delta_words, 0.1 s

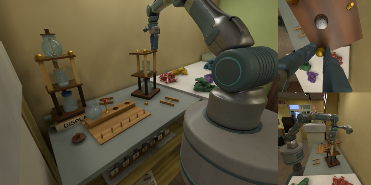R 106 97 1032, 0 100 -1, -27 1 96, 25. Base. Camera 453, -2 41 91, 100 6 0

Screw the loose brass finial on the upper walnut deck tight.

R right 6 cw 28 tipright 1 close 4
